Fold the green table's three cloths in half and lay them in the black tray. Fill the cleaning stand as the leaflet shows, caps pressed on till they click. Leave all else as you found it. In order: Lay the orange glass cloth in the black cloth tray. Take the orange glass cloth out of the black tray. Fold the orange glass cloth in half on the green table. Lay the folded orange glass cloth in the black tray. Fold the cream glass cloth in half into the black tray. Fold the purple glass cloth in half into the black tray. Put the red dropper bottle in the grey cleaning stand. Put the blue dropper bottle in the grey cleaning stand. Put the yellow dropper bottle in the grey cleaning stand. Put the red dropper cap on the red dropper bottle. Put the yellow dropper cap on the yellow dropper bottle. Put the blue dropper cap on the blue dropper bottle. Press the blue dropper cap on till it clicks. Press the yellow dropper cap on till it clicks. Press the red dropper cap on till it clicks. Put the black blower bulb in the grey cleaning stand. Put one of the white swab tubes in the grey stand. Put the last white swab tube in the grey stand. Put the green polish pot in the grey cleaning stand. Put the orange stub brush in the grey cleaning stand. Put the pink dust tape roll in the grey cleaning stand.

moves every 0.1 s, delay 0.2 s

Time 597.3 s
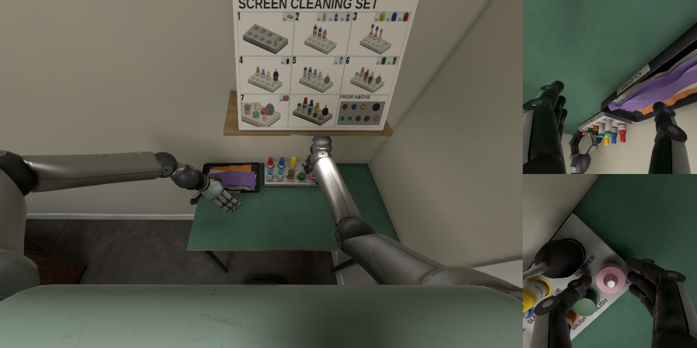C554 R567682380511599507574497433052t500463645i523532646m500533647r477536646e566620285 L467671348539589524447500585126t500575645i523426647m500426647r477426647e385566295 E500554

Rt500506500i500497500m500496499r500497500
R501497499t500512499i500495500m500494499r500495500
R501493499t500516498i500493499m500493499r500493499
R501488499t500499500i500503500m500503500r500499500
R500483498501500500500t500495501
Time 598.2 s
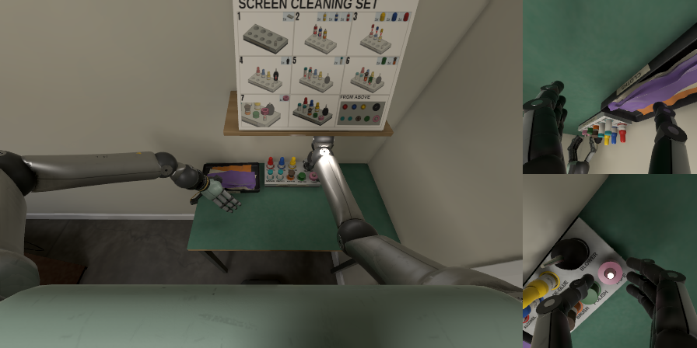C554 R567675380511599509574498433049t500466645i523533646m500533647r477532647e568621284 L467671348539589524447500585126t500575645i523426647m500426647r477426647e385566295 E500554

R501498499t500498500i500502500m500501500r500502500
R501494496501500500500t500495500i500505500m500505500r500505500
R502490491502499499500t500492500i500508500m500508500r500508500
R505490485504498498500t500491500i500509500m500508500r500508500
R507492481505497498500m500506500r500506500
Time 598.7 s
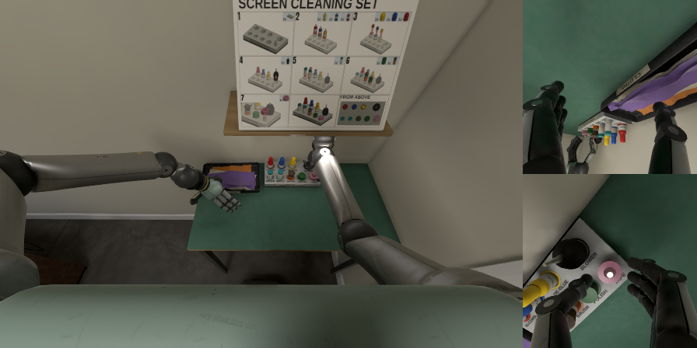C554 R567674379511599509574498433053t500464645i523534646m500535647r477534647e568621283 L467671348539589524447500585126t500575645i523426647m500426647r477426647e385566295 E500554

R509494472506494496500
R511495465508491495500
R511496462508490495500
R511497461508490495500
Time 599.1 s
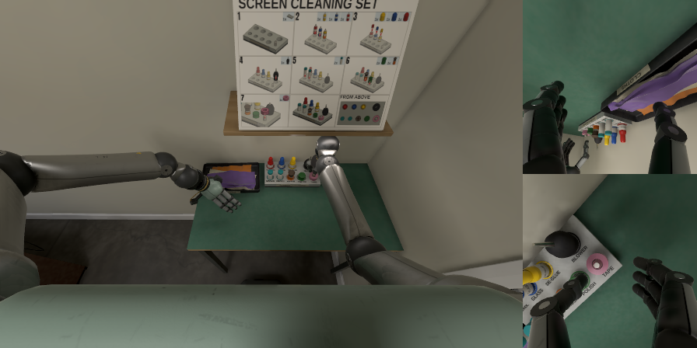C554 R570671371515597517578500437068t500456645i523542646m500542647r477542647e574627272 L467671348539589524447500585126t500575645i523426647m500426647r477426647e385566295 E500554

R511497462507490495500
R512497463506489496500
R512497464506489497500
R512497464506490497500
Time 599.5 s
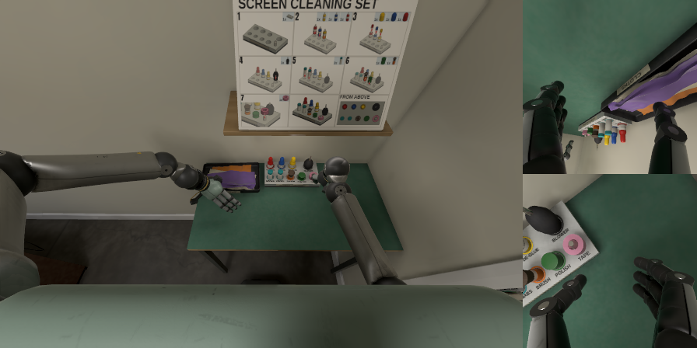C554 R575669355518593532587500450069t500456645i523543646m500543647r477543647e584632250 L467671348539589524447500585126t500575645i523426647m500426647r477426647e385566295 E500554

R510497472505492498500
R508498480503494498500
R504499490502497499500
R502499497
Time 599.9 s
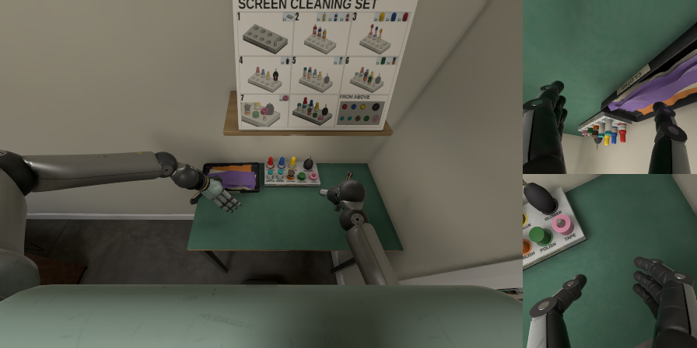C554 R580668341516589542593500464069t500456645i523543646m500543647r477543647e584633229 L467671349539589524447500585126t500575645i523426647m500426647r477426647e385566295 E500554

hold
hold
hold
hold
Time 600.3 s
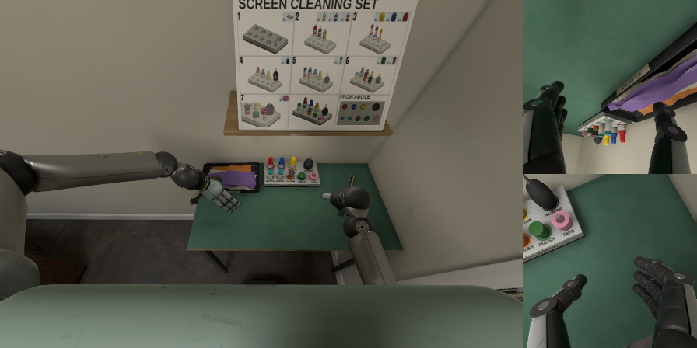C554 R581668338516588544594500466069t500456645i523543646m500543647r477543647e583633224 L467671349539589524447500585126t500575645i523426647m500426647r477426647e385566295 E500554

L499495492
L498491484
L497489476
L497490470
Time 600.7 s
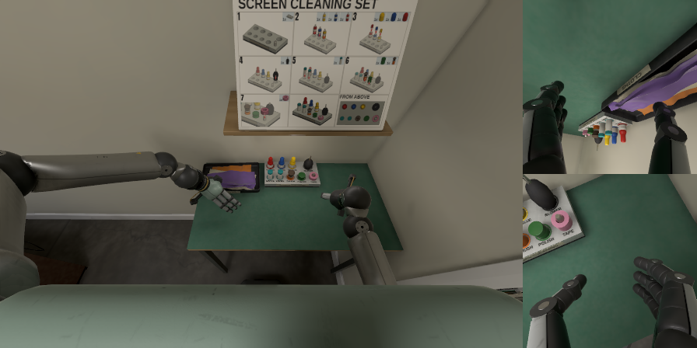C554 R581668338516588544594500466069t500456645i523543646m500543647r477543647e583633224 L467670347539589524447500585126t500575645i523426647m500426647r477426647e385566295 E500554

L496491467
L496493468
L498496474
L499498482
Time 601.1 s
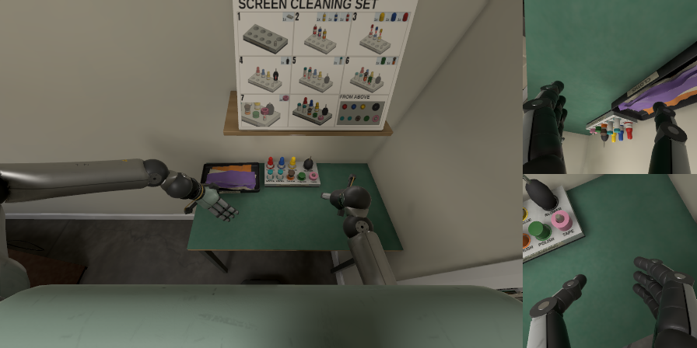C554 R581667338516588544594500466069t500456645i523543646m500543647r477543647e583633224 L465666336539589524447500585126t500575645i523426647m500426647r477426647e378565288 E500554

L500499490
hold
hold
hold
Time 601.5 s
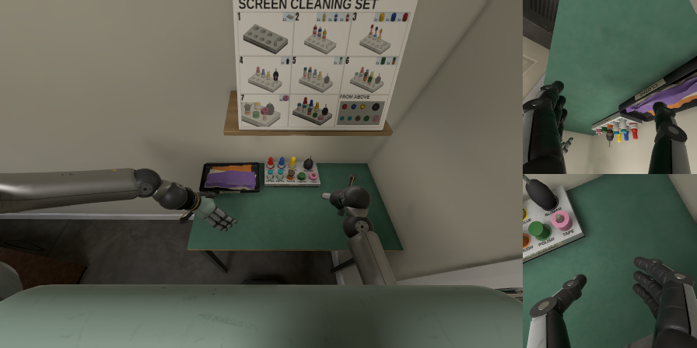C554 R581668339516588544594500466069t500456645i523543646m500543647r477543647e583633225 L464665328539589524447500585126t500575645i523426647m500426647r477426647e375564284 E500554

hold
hold
hold
hold
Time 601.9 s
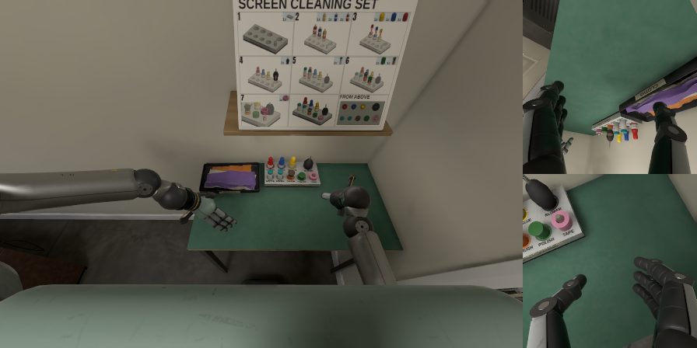C554 R581668338516588544594500466069t500456645i523543646m500543647r477543647e583633225 L464665327539589524447500585126t500575645i523426647m500426647r477426647e375564284 E500554

hold
hold
hold
hold
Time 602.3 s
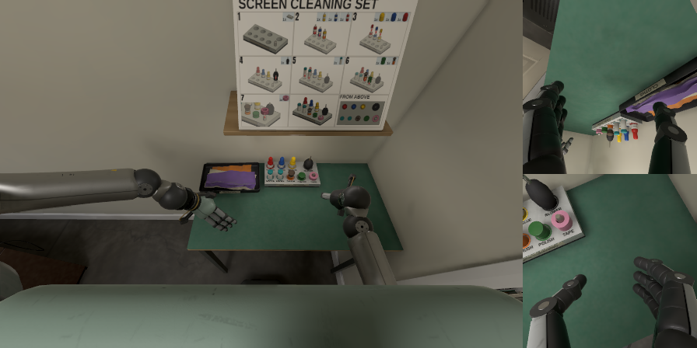C554 R581668338516588544594500466069t500456645i523543646m500543647r477543647e583633225 L464665327539589524447500585126t500575645i523426647m500426647r477426647e375564284 E500554

done
